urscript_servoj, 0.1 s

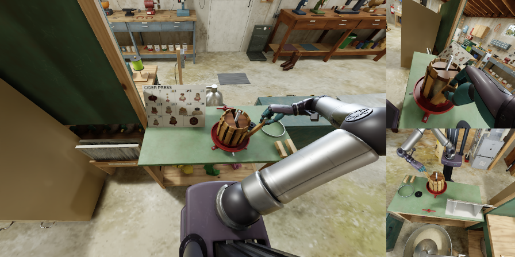R joints 68 46 28 78 30 91 -104, 432 -232 244, -10 43 -90, 52 79 32, 0, tips 16 36 124, 16 55 125, 7 45 63, -10 43 56, -22 41 51. Torso joints 697. Base. Camera 15 149 773, 59 -2 -81, -3 -100 0
servoj([1.1852, 0.8055, 0.4969, 1.3534, 0.5244, 1.5813, -1.8085])
rq_move(255)
set_thumb([0.016, 0.036, 0.124])
set_index([0.016, 0.055, 0.125])
set_middle([0.007, 0.045, 0.063])
set_ring([-0.010, 0.043, 0.056])
set_little([-0.022, 0.041, 0.051])
set_torso([0.697])
set_base([0.000, 0.000, 0.0000])

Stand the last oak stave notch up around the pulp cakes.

servoj([1.1881, 0.8102, 0.5002, 1.3606, 0.5327, 1.5843, -1.8084])
set_thumb([0.016, 0.044, 0.122])
set_index([0.017, 0.047, 0.122])
set_ring([-0.010, 0.043, 0.055])
set_little([-0.021, 0.041, 0.052])
set_base([0.000, 0.000, -0.0001])
